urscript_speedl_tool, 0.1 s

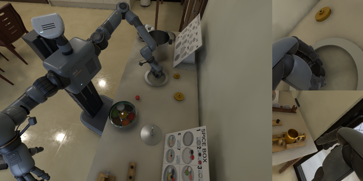R -401 590 48, 0 100 0, 45 0 -89, 96, tips 17 -13 122, 29 106 123, 6 107 125, -18 107 121. L 122 866 706, 0 100 -1, -88 1 47, 20, tips 16 -31 123, 25 -68 124, 6 -68 124, -13 -41 58. Base. Camera 898, -4 84 55, 100 5 0

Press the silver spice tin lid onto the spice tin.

speedl(in_tool([0.000, 0.000, 0.000, 0.00, 0.00, 0.00]), a=5) # right
rq_move(0) # right
set_thumb([0.000, 0.000, 0.000]) # right
set_index([0.000, 0.000, 0.000]) # right
set_middle([0.000, 0.000, 0.000]) # right
set_ring([0.000, 0.000, 0.000]) # right
speedl(in_tool([0.006, 0.001, -0.115, 0.00, 0.00, 0.00]), a=5) # left
rq_move(240) # left
set_thumb([0.000, 0.000, 0.000]) # left
set_index([0.000, 0.000, 0.000]) # left
set_middle([0.000, 0.000, 0.000]) # left
set_ring([0.000, 0.000, 0.000]) # left
set_base([0.000, 0.000, 0.00])
